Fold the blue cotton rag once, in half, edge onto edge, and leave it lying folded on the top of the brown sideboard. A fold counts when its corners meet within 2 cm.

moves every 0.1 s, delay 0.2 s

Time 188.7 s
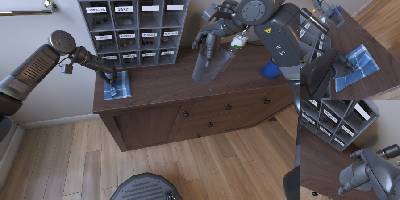C554 R549574354500600500481500598096t515488623i521606624m504606625r487607622l472604602e610565291 L456609347506600501402506479000t514456625i522450626m504452626r488453622l472451609e397577276

L499498499
Lt502486495i499506498m500501498r499495500l499497501
L500497499t501505499i500492501m499485502r499483502l498486502
L501497499t500523500i501477501m500477500r499475501l499478501
L502496498t501522500i500478500m500479500r501477499l501478499
L502495497501500499500t500521499i499482498m501489498l502487499
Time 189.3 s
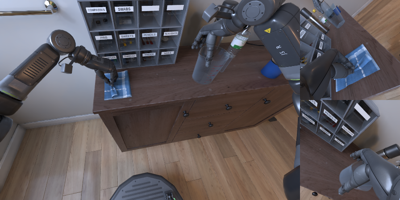C554 R549574354500600500481500598096t515488623i521606624m504606625r487607622l472604602e610565291 L456609347506600501402506479000t514458625i522446627m504444627r486442623l470442611e397577276

L502495497m500492499r501493499l502492499
L503497497l501496499
L503498496t500502500r500499500
L504499495500500499500
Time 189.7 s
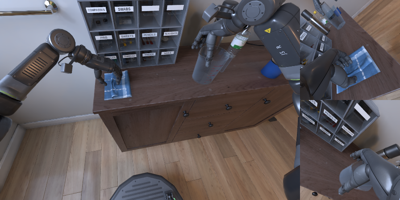C554 R549574354500600500481500598096t515488623i521606624m504606625r487607622l472604602e610565291 L458607346507600502403507479043t515482624i521424626m504425625r488423622l473422610e397577276

L504500495l500499500
L503501495
L503502495500500499500
L502502496
